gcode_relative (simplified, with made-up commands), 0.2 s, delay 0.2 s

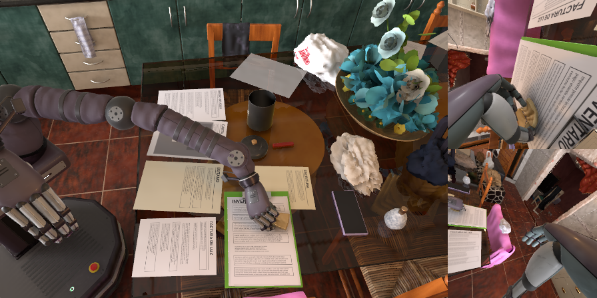R 562 49 417, 0 0 -100, 100 0 0, 114, tips 15 -24 137, 21 109 141, 4 109 141, -13 110 136, -28 111 118. L 843 491 20, 54 30 -79, -52 86 -2, 27, tips 13 -8 140, 15 -66 141, 6 -35 80, -9 -32 70, -22 -32 62. Camera 1023 10 968, -39 51 -77, 79 61 0

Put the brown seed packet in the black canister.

T2 G91 G1 X0.0 Y0.0 Z0.0 A0.0 B0.0 C0.0 S5.8
T2 M100 (thumb) 0.3 -2.9 0.0
T2 M100 (index) 0.4 3.5 -0.7
